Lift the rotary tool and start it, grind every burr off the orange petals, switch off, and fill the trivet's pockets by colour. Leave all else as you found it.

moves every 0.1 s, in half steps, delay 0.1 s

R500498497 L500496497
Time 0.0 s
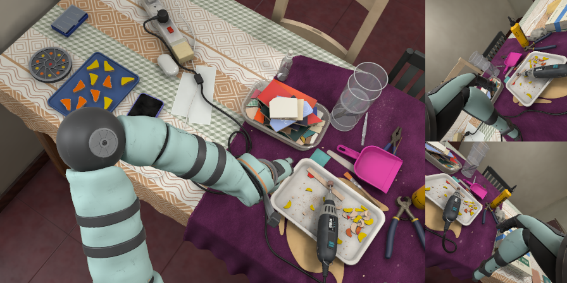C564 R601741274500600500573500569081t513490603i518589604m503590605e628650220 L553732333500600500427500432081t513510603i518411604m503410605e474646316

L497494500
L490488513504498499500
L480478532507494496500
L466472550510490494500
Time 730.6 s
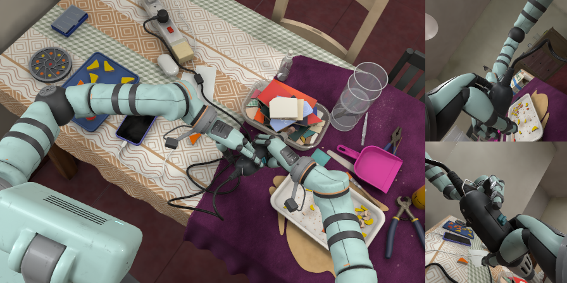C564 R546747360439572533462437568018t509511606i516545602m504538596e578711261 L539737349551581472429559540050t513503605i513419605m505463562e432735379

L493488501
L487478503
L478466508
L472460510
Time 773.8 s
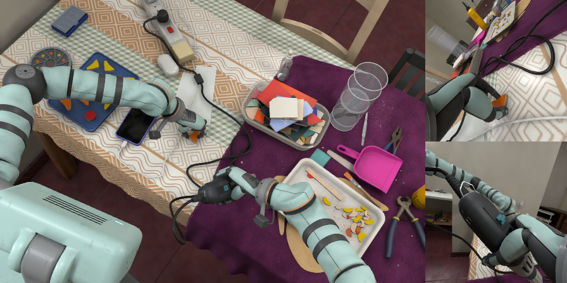C564 R524752338434574490457473586017t509512606i516545602m504538595e579697259 L512787389500600500400500499010t513476604i513445605m506463558e418723385

L499492496502512499500
L500494494502528499500
L500496494500542500500
L502494493498550501500t501495499i500505499m500500499
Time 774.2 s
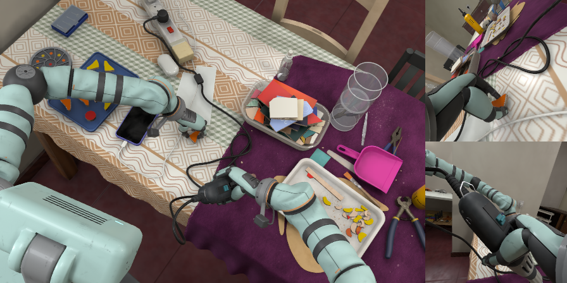C564 R524752337434574490457473586017t509512606i516545602m504538595e579697259 L512787389500600501400500510010t513476604i513445605m506463558e418723384

L501496492500554500500
L501496492500556500500
L501496492500556500500
L501496492500558500500
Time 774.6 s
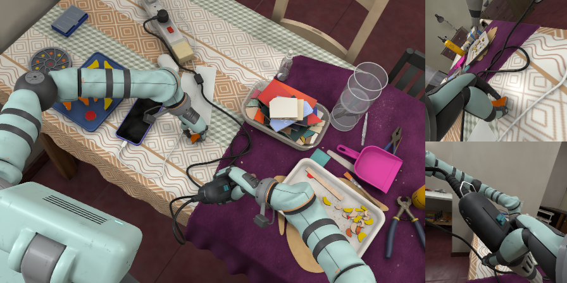C564 R524752338434574490457473586017t509512606i516545602m504538595e579697259 L512786388500600500412500548008t513475604i513446605m506463557e424728383

L501496492500556500500
L502496493500552500500
L500498494500546500500
L500498494502532499500
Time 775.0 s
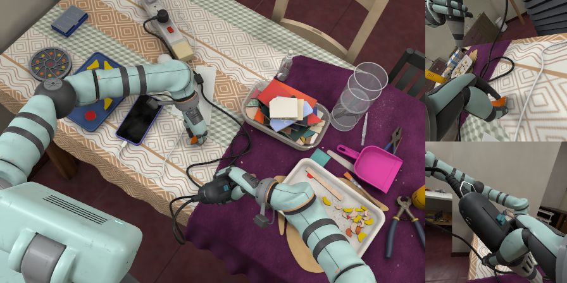C564 R524752338434574490457473586017t509512606i516545602m504538595e579696258 L513787387500600499443501582008t513475604i513446605m506463557e437730380

L499498496503518500500
R499494498 L497498497501508502500
hold
Lt499497499
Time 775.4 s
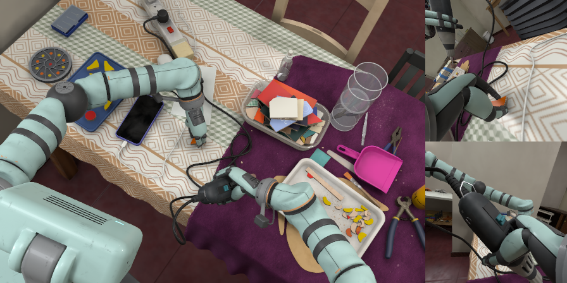C564 R524752337434574490457473586017t509512606i516545602m504538595e579696258 L513787386500600500454500589008t513475604i513446605m506463557e440730379

hold
Lt499498500i500502500
Lt500499500i500501500
Lt501500500i500499500
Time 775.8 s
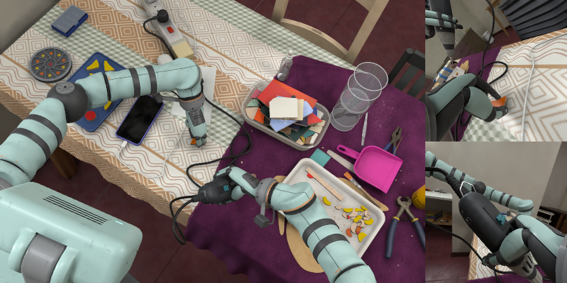C564 R524752338434574490457473586017t509512606i516545602m504538595e579697259 L513787386500600500454500589008t513475604i513446605m506463557e440730379

Lt500501500
Lt500502500i500498500
Lt500503500i500498500
Lt500505500i500496500m500500501
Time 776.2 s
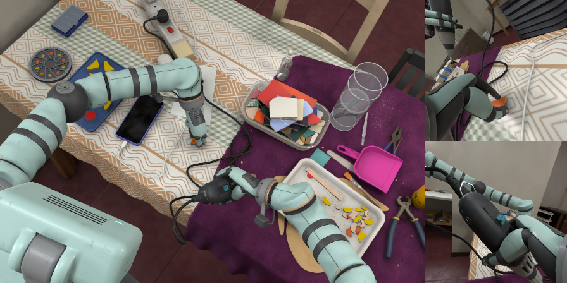C564 R524752338434574490457473586017t509512606i516545602m504538595e579697259 L513787386500600500454500589010t513477604i513444605m506463557e440730379

Lt500505500i500496500m500500502
Lm500499503
Lm500500504
Li500499500
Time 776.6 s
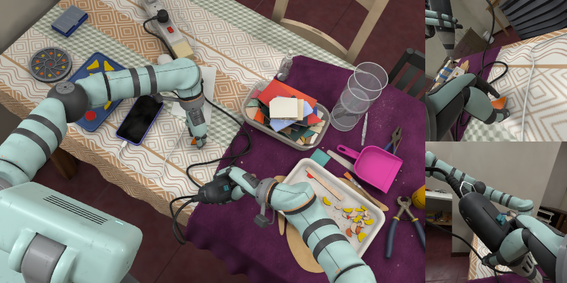C564 R524752338434574490457473586017t509512606i516545602m504538595e579696258 L513787386500600500454500589017t513481604i513440605m506463559e440730379

hold
hold
Lm500500501
hold
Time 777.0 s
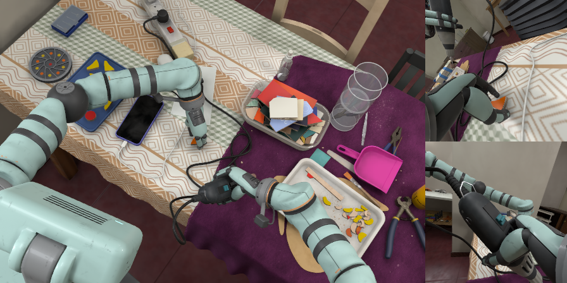C564 R524752338434574490457473586017t509512606i516545602m504538595e579696259 L513787386500600500454500589018t513482604i513439605m506463562e440730379

hold
L497486497
L497476497
L497474497
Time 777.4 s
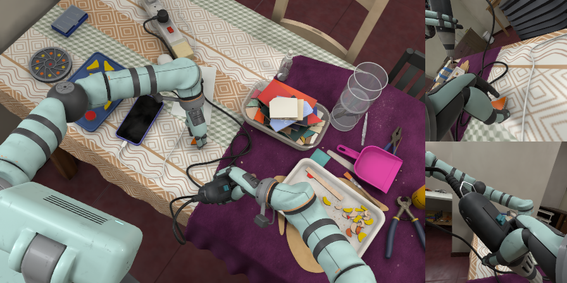C564 R524752338434574490457473586017t509512606i516545602m504538595e579696259 L513785386500600500454500589018t513482604i513439605m506464562e439729379

L496476498
L497484500
hold
hold
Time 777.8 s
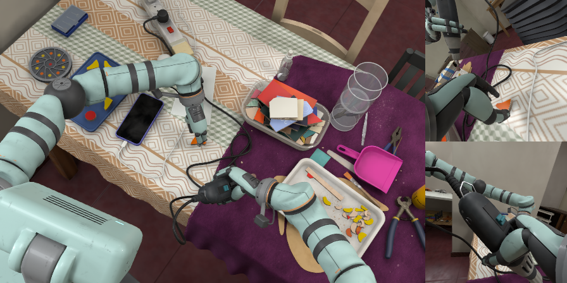C564 R524752338434574490457473586017t509512606i516545602m504538595e579696258 L513782386500600500454500589018t513482604i513439605m506464562e439728380

L497496497
hold
Lt513496501i500490500m499501504
Lt534479494i501470496m498493525
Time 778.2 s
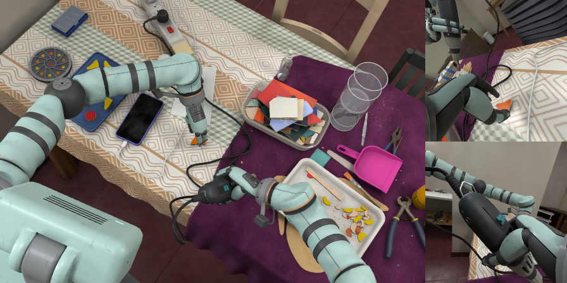C564 R524752338434574490457473586017t509512606i516545602m504538595e579696259 L513782386500600500454500589018t513482604i513439605m506464562e439728380

Lt542461481i505456487m497457542
Lt530448467i507454477m498419526
Lt502448462i507474484m500421501
Lt490466474i505489492
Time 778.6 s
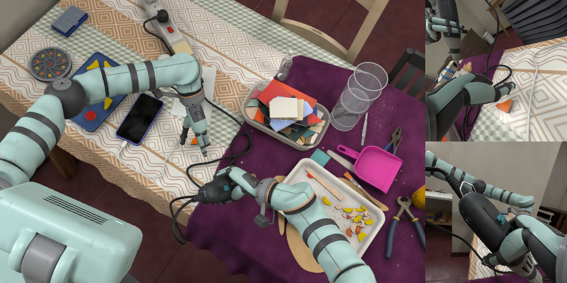C564 R524752338434574490457473586017t509512606i516545602m504538595e579696259 L513782386500600500454500589025t558448588i516395595m502425606e439728380

Lt492486489i503495496
Lt496497499i502499500m500499499
Lt496506508i503506505m500540515
Lt489512513i503518514m501580498
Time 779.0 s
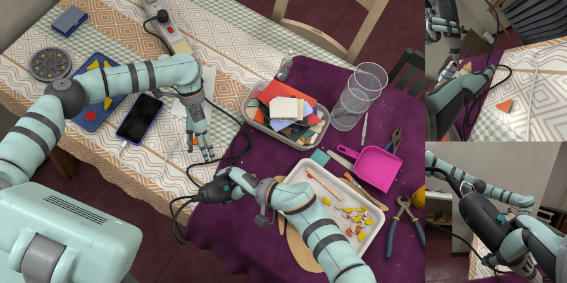C564 R524752338434574490457473586017t509512606i516545602m504538595e579696259 L513782386500600500454500589023t551416564i522383585m503377592e439728380

Lt481516513i502521514m501579464
Lt482514510m500548451
Lt487506503i500510505
Lt494502498m500502488
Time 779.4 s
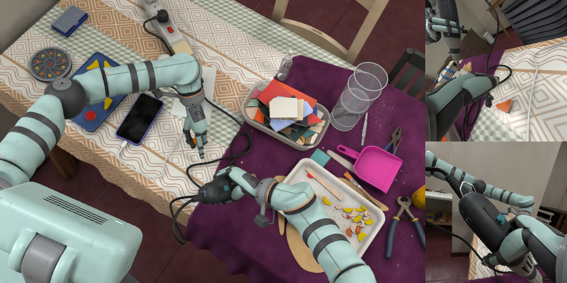C564 R524752338434574490457473586017t509512606i516545602m504538595e579696259 L513782386500600500454500589000t533431579i524403600m504465569e439728380

Lt499502500m500500494
Lt500502500m500499496
L496496501498494504500e509492498
L492496506496486508500
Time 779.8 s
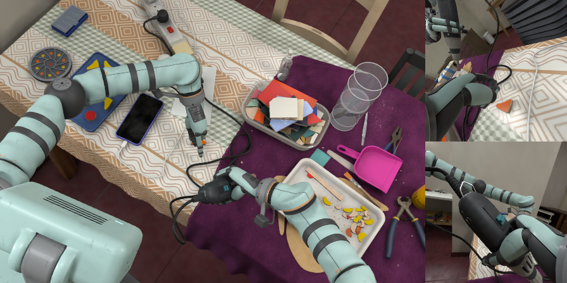C564 R524752338434574490457473586017t509512606i516545602m504538595e579696258 L513782386499600500453500588000t528434579i524408602m504467555e439727380

L486494514493476516500
L483496520490466522500
L480496522488460526500
L478494524489456527500e512502498
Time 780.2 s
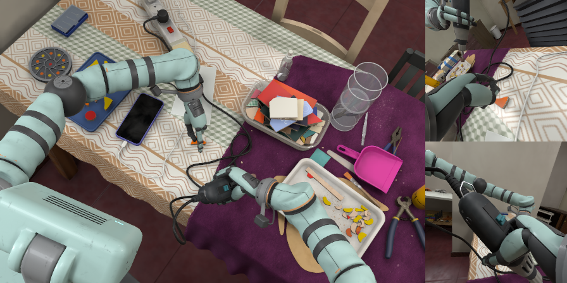C564 R524752338434574490457473586017t509512606i516545602m504538595e579696259 L510782390487599492436498577000t527434580i524408602m504466554e439725380

L479494525489458527500e513506494
L480496522489462525500e516508491
L485496516493472519500e515506493
L488496508495482512500e513502494
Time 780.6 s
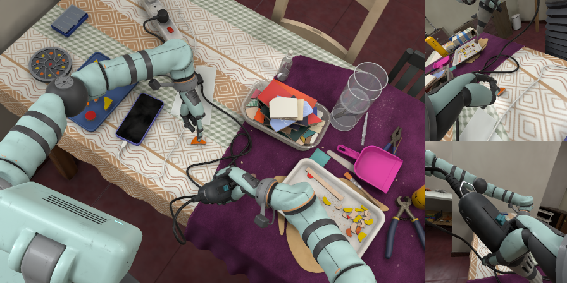C564 R524752338434574490457473586017t509512606i516545602m504538595e579696259 L506781395472593477417489555000t527434580i524408602m504466554e440726380

L493498501
L496496498501498502500
hold
hold
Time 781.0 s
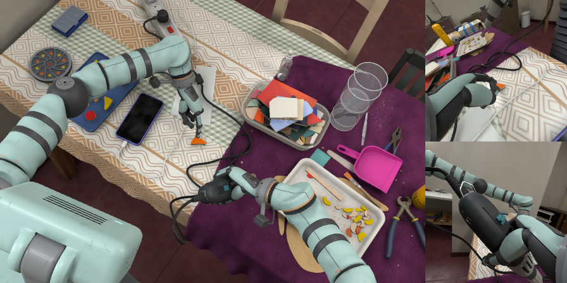C564 R524752338434574490457473586017t509512606i516545602m504538595e579696259 L505781396470592474415486550000t527434580i524408602m504466554e441726380

hold
hold
hold
hold
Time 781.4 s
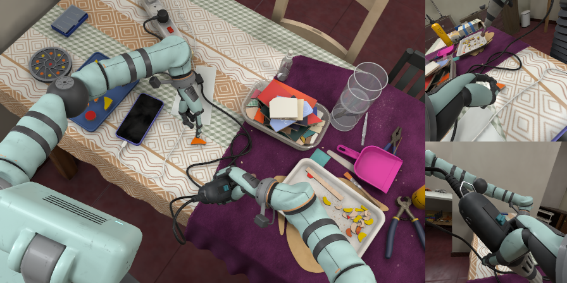C564 R524752338434574490457473586017t509512606i516545602m504538595e579696259 L505781396470592474415486550000t527434580i524408602m504466554e440726380

L496496495
hold
hold
hold
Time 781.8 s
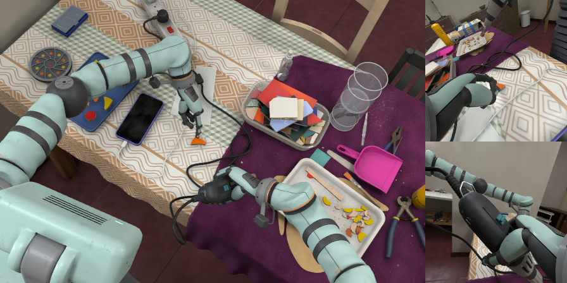C564 R524752338434574490457473586017t509512606i516545602m504538595e579696259 L505781396470592474415486550000t527434580i524408602m504466554e440726380

hold
hold
hold
R495496504502502499500 L500504497
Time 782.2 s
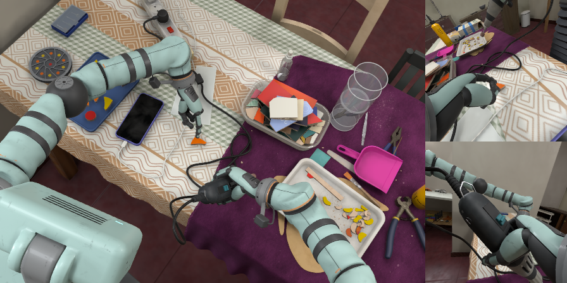C564 R524752338434574490457473586017t509512606i516545602m504538595e579696259 L505781396470592474415486550000t527434580i524408602m504466554e440726380

R489498509503506500500 L504514499
R481500518501510502500 L506518498
R475502526501512502500 L503516497500498500500e522520486
R469504532503514503500 L499514496e518518487
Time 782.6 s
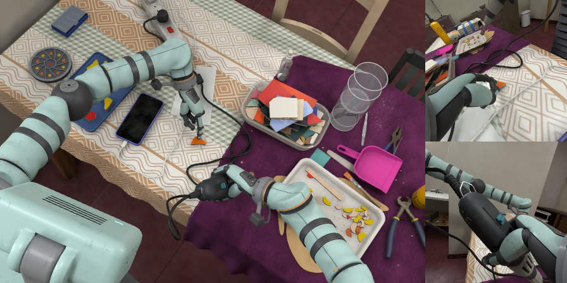C564 R521753341433574494462472588017t509512606i516545602m504538595e578698261 L506785396470592474415486550000t527434580i524408602m504466554e444729378

R468504533503516503500 L497512497e517510489
R468502533503518503500 L496512495i498502501
R469504534503518503500 L496514495
R472504535503516503500
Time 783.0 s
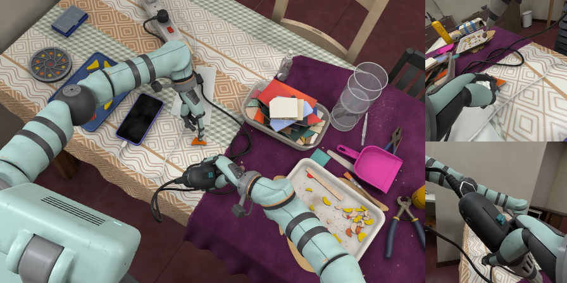C564 R514755349430572504473470591017t509512606i516545602m504538595e577703266 L506786396472592473414488549000t527434580i527405601m504466554e445730377

R472506535503516503500 L498512494i496504502
R470504536503518503500 L498512494504502505500i495505502
R472504535503518503500
R470504533504516502500
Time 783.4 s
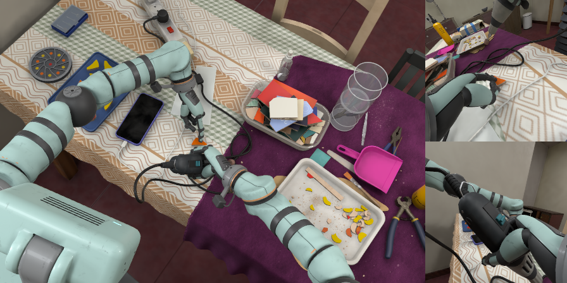C564 R508757356430570512484468593017t509512606i516545602m504538595e575707270 L506787396473592472414490550000t527434580i529403600m504466554e445730377

R469504534504516502500 Li493507503
R470504533503516503500 Li493508503
R472504532503516503500 Li492508503
R479504525501512502500 Li491511504
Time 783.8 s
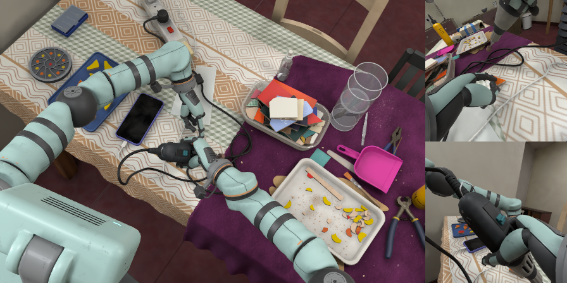C564 R501759365430568523497466594017t509512606i516545602m504538595e570716277 L506787396473592472414490550000t527434580i529403599m504466554e445731377

R484502519
R489504512502504499500 Li490512505
R492504509 Li490512505
R495504510500500500500 Li490513505
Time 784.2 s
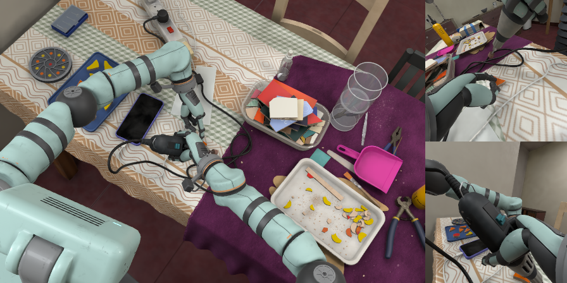C564 R498761369431567526502465594017t509512606i516545602m504538595e568719280 L506787396473592472414490550000t527434580i528404600m504466554e445730377

R495504510 Li490513504
R496504508 Li489514504
R496504508
R494504508
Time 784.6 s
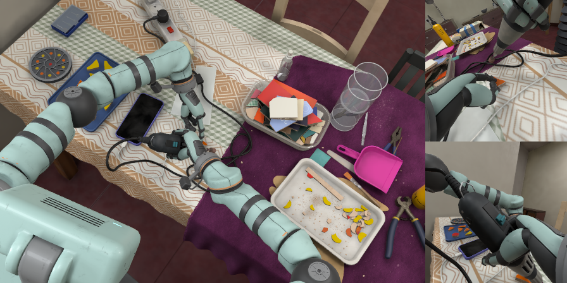C564 R497763371431567526501465594017t509512606i516545602m504538595e567720281 L507787396473592472414490551000t527434580i527404600m504466554e445730377

R494504508 Li489514505
R495506510 Li489515505
R495506510 Li489516505
R495504510 Li489517505
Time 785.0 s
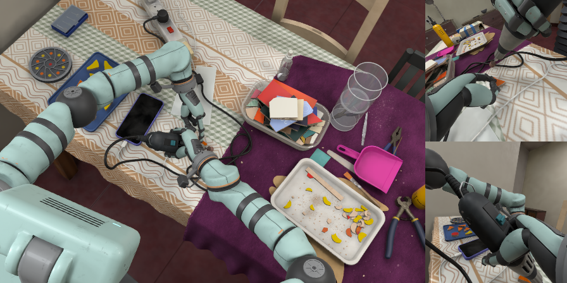C564 R495765373431567526501465594017t509512606i516545602m504538595e564723283 L506787396473592472414491551000t527434580i526405601m504466554e445730377

R496502508 Li489517504
R497502505 Li489518504
R497500503
hold
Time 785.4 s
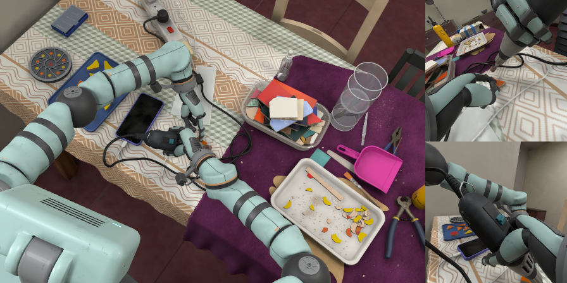C564 R495766375431567526501465594017t509512606i516545602m504538595e563724284 L507786396474592472414491551000t527434580i524407602m504466554e445730377

R501496502 Li491517504
hold
hold
hold
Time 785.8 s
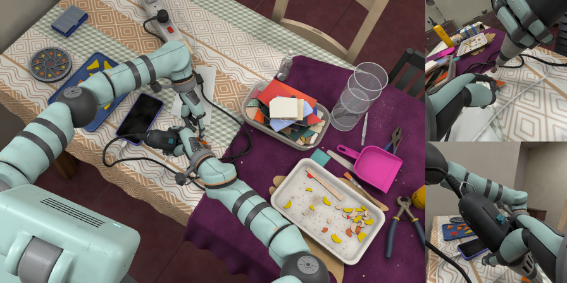C564 R494767375431567526501465594017t509512606i516545602m504538595e563724284 L507786396474592472414491551000t527434580i523407602m504466554e445730377

hold
hold
R501496502 Li492517504
hold
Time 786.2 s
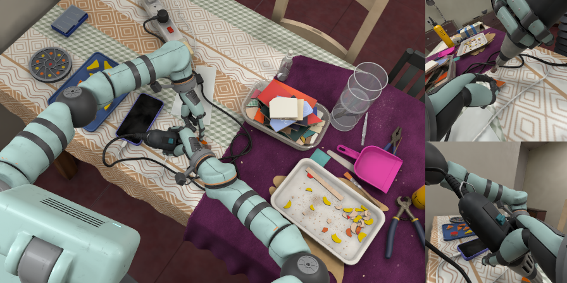C564 R494767375431567526502465594017t509512606i516545602m504538595e563724284 L507786396474592472414491551000t527434580i523407602m504466554e445730377

hold
hold
Li492518504
R503496500
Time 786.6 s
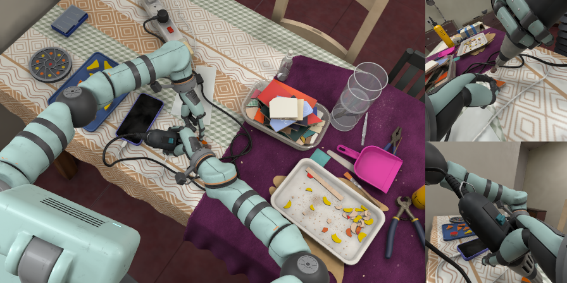C564 R494767375431567526501465594017t509512606i516545602m504538595e563724284 L507786396474592472414491551000t527434580i523407602m504466554e445730377

R503502503 Li493518504
R499510508499500498500
R498512510
R496510511499502498500
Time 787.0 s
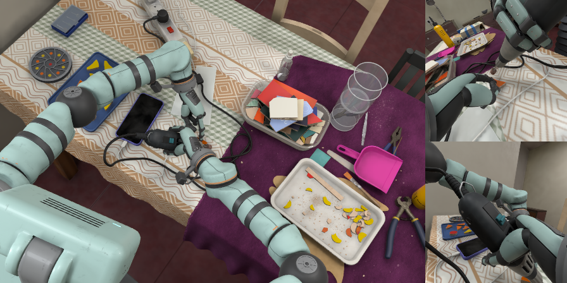C564 R495768376431567526501465594017t509512606i516545602m504538595e562725285 L507786396474592472414491550000t527434580i523407602m504466554e445730377

R496506508
R498502504
R498498501
R498498501 Li493518504
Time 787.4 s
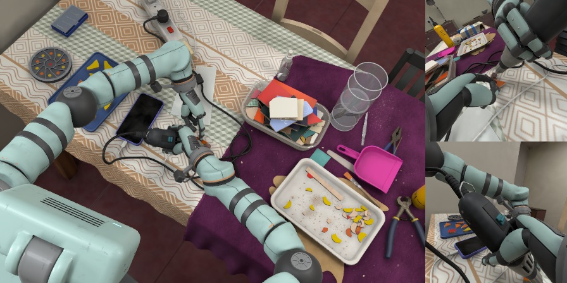C564 R494770378431568526502465594017t509512606i516545602m504538595e561726286 L507786396474592472414491550000t527434580i523407602m504466554e445730377

R498498501
hold
Li494518504
R500496500
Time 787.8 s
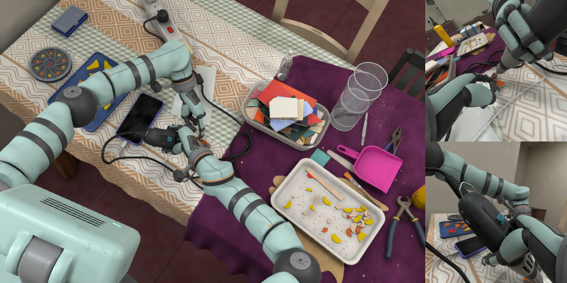C564 R494771378431568526502465594017t509512606i516545602m504538595e560726287 L507786396474592472414491550000t527434580i523408602m504466554e445730377

hold
hold
R500496500499498498500
hold
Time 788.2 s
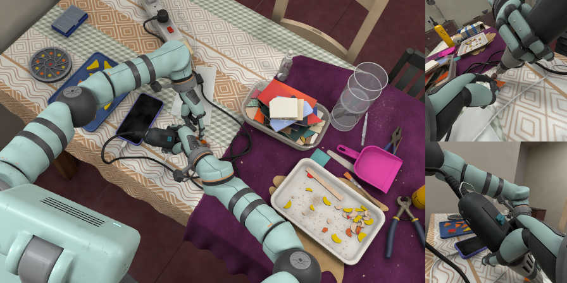C564 R494771378431568526502465594017t509512606i516545602m504538595e560726287 L507786396474592471414491550000t527434580i524409602m504466554e445730377

R499496498 Li494516503
hold
hold
R500498500
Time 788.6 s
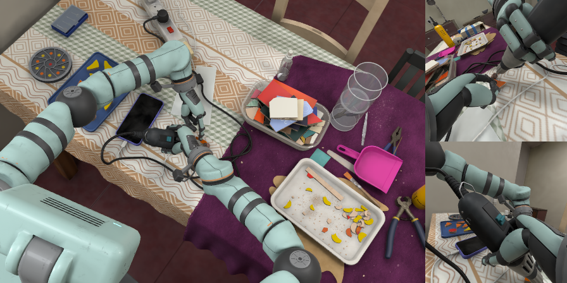C564 R493770378431568526501466594017t509512606i516545602m504538595e560726287 L507786396474592471414491550000t527434580i524409602m504466554e445730377

hold
hold
hold
Li494515503
